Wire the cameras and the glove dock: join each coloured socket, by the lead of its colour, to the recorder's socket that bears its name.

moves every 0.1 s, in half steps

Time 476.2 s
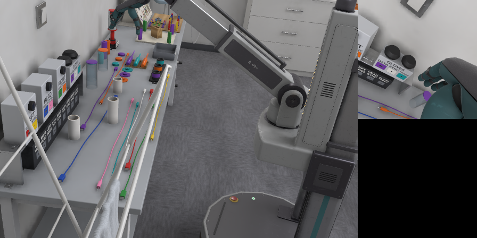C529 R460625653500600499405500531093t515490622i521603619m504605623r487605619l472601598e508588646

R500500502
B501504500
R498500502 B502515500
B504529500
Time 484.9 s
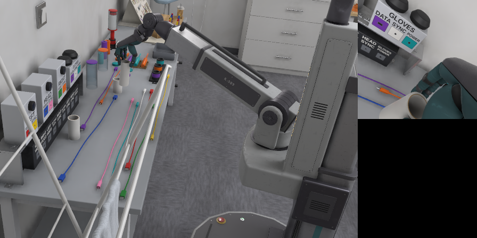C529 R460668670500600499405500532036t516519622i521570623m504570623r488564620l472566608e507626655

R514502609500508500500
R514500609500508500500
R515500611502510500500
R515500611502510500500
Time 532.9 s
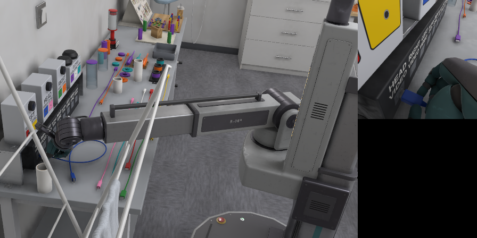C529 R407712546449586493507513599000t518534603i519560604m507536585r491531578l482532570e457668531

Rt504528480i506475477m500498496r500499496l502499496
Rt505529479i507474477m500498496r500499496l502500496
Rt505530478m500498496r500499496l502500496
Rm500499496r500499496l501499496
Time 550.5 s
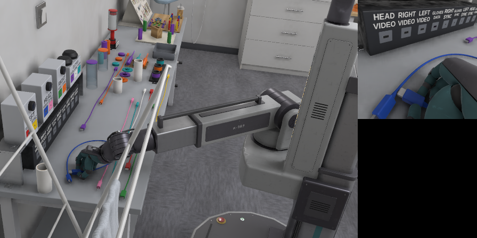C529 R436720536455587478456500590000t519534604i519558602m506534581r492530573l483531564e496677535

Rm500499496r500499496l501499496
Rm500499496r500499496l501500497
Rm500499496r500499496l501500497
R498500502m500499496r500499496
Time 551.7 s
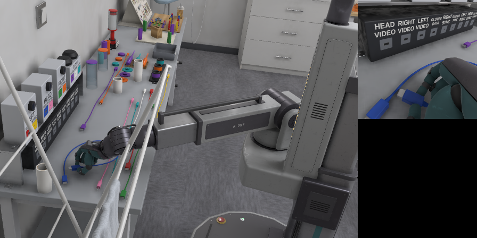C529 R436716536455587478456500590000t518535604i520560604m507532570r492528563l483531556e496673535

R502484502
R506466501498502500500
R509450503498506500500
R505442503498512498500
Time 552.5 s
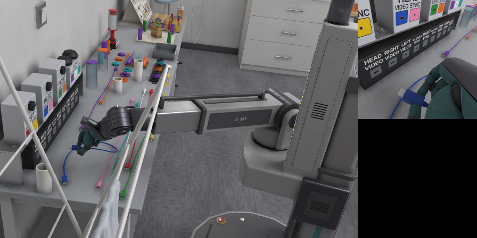C529 R435696539451586484477504597000t518534604i519560604m507533570r492529564l483531556e492656531

R450508527494532499500t502515490i504484489l500500501
R438536531496528501500t501513492i503486491
R438548529498520500500
R446546519498512500500
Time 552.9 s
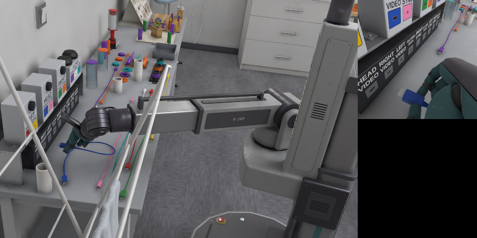C529 R423701544449585492497507600000t518535604i519559603m507533570r493529564l483531556e476659531

R451540512t501515490i503484489
R451540508t502517489i504483487
R454536506t501513492i502486491
R464528504t501509495i502490494m500500499l501500500
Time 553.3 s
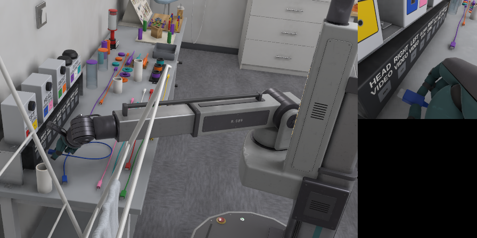C529 R413710546448585493499508600000t518535604i519559603m507533570r492529564l483531556e466667531

R481516505t501508495
hold
Ri500490494
Rl500500501
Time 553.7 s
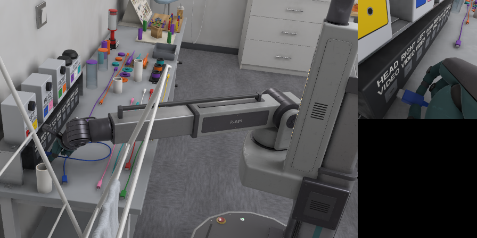C529 R411712546448585493499508600000t518534605i520559603m507532569r493529563l483531556e464668532

hold
hold
hold
R500498500
hold
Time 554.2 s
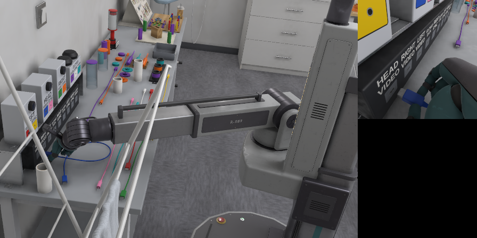C529 R411712546448585493499508600000t519534605i519559603m507532569r493529563l483531556e464668531

hold
hold
R490500502500498500500
R484500499500494498500
R484500499
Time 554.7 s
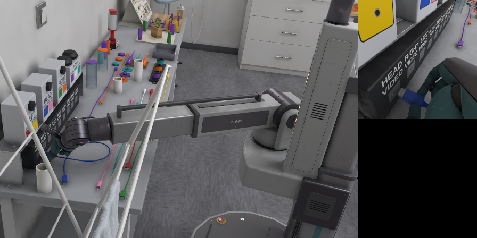C529 R409712546449586492497508600000t519534605i519559603m507532569r493529563l483531556e462668531

R488500502500498500500
R490500504
R490500504
Ri502489494m500500501l501500501
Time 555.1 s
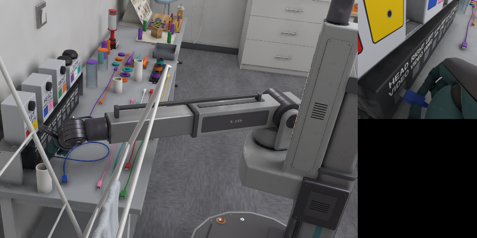C529 R407712546449586491496508600000t518534604i519559603m507532569r493529563l483531556e461668532

Rt502511494i503487492
Rt502513493i503486491
Rt502515491i503484489r499500499
Rt503518489i504482487
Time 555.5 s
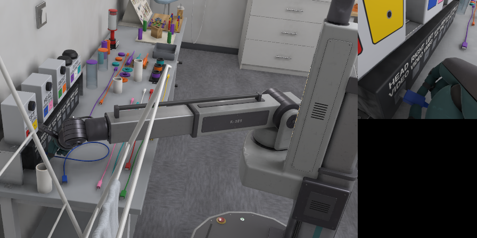C529 R407712546449585491496508600000t517535604i519559603m507532570r492529564l483531556e461668532

R500500502t503519488i504481486
R506500499
R506500499i504482487
R504498501t502515491i503485490m500500499
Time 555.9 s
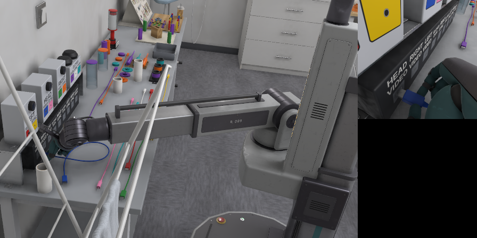C529 R408712546449585491496508600000t518534605i519559603m507532570r492529564l483531556e462668531

Rt501510494i502489494r500500498l500500499
Rt501508495i502491495
Rr500500499l501500500
R496498501l501500501
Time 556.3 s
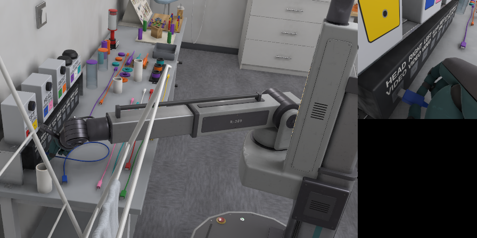C529 R408711546449586491496508600000t518534605i519559603m507532569r492529563l482531555e462668532

R494496501498498500500
R492496501
R490498504
Rt501509495i501489494l501500501
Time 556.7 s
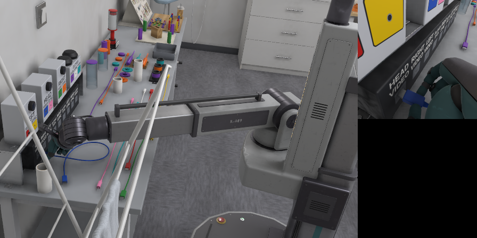C529 R407711545449585490495508600000t518534605i520559603m507532569r492529563l483531556e461668532

Rt502511494i502487492m500500501
Rt503513492i503486490
Rt503515491i504484489
Rt503518489i504482487
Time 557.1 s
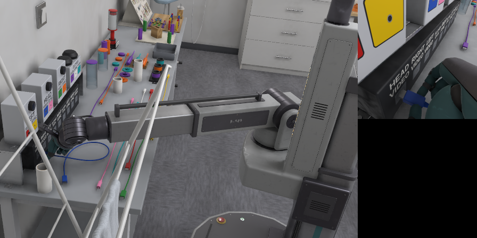C529 R407711546449585490495508600000t517534604i519559603m507532570r492529563l483531556e461668532

R502500502t503519488i504482487
R508500501t504519488
Rt503518489i503484488
Rt502513492i502487492m500500499
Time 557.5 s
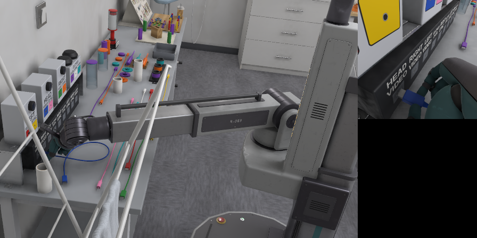C529 R408711545449585490495508600000t518534605i519559603m507532570r492529563l483531556e462668532

R500500502t501508495i501491495l501500500
hold
hold
Rl500500501
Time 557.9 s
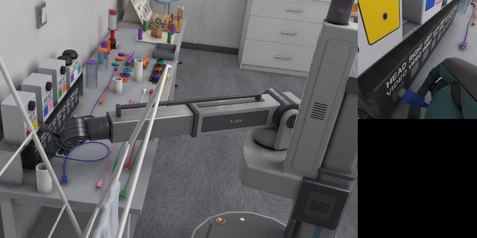C529 R408711545449585490495508600000t519534605i519559603m507532569r492529563l483531556e462668532

hold
R498502502
R497506505502500500500
R493506505
R490502504
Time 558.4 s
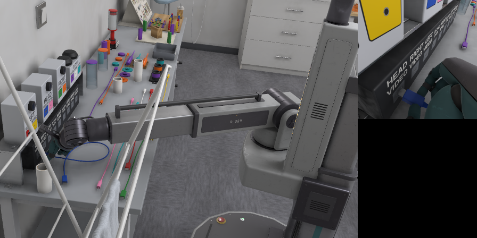C529 R408712546449586491495508600000t519534605i519559603m507532569r492529563l483531556e461669532

R490500504
Rt501509495i502490494m500500501
Rt502511493i503488492
Rt502513492i503486491
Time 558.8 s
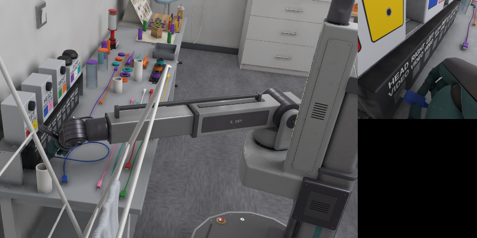C529 R407712546449585491495508600000t518534605i519559603m507532569r492529563l483531556e461669532

Rt503515491i504485490
R498500502t503518489i504482488
R504500501t503519488i504482487
R506500501
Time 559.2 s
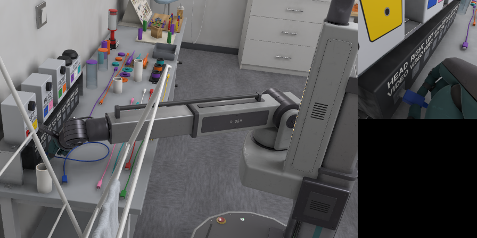C529 R407712546449585491495507600000t518534605i519558603m507532570r492529563l483531556e461669532

Rt502518489i504484489
R502498502t502513492i503487492m500500499l501500500
Rt501508495i502491495
hold
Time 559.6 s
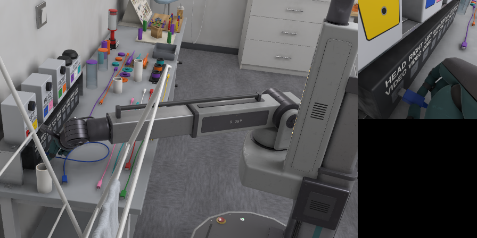C529 R408712546449586491495508600000t519534605i519559603m507532569r492529563l483531556e462669532

R500496500500498500500
R499490496498496498500l501500501
R499488496
R496494501
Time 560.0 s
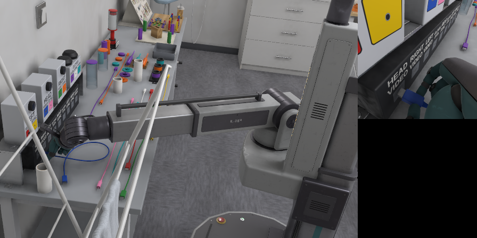C529 R408710545450586489494508599000t519534605i520559603m507532569r492529563l483531556e462667532

R492498501
R490500502
R492500503
Rt501510494i501489493m500500501
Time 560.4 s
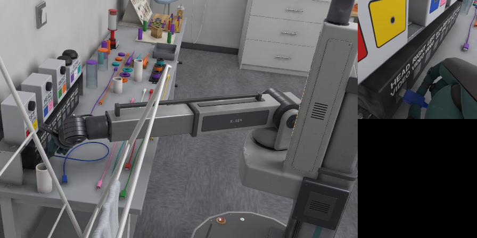C529 R407710545450586489494508599000t518534605i520559603m507532569r492529563l483531556e461667532

Rt502513493i502487491
Rt502515492i502485490
Rt503517490i504484489
R494502503498500502500t504525482i506478481l501500502
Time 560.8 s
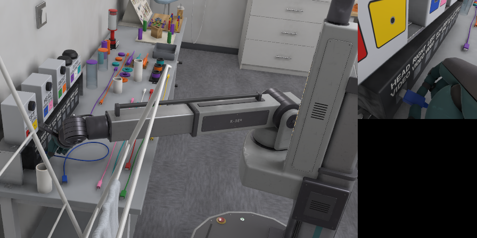C529 R407710545450586490494508599000t518534605i519559603m507532570r492529563l483531556e461667532

R494504501493500507500t505529477i506475476
R492504501491500510500t505530476i507474476
R488502502l500501501
R486502502498500502500t505530476
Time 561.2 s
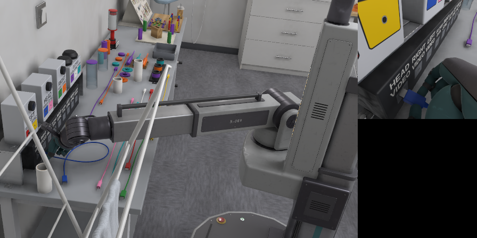C529 R407711545445583486493512599000t517535605i519558602m507532570r492529564l483531557e462668533

hold
hold
hold
R494498501
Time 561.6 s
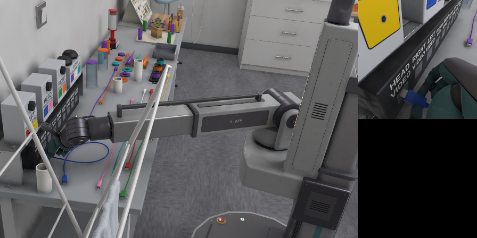C529 R406711545445582486494512599000t516535605i519559602m507532570r492529564l482531557e462669533

R498498500498500500500
R498498500492500499500
R496498501486500500500
R492500501
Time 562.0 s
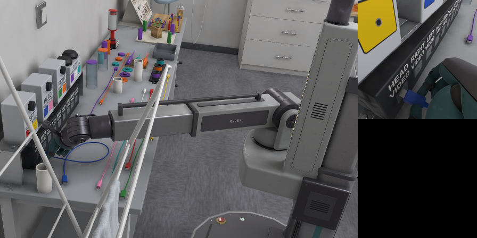C529 R407711545444581482494517598000t517535605i519559602m507532570r492529564l482531557e463668535

R486500502496498499500
hold
Rt506529474i507474477l501500500
R488500502500500500500
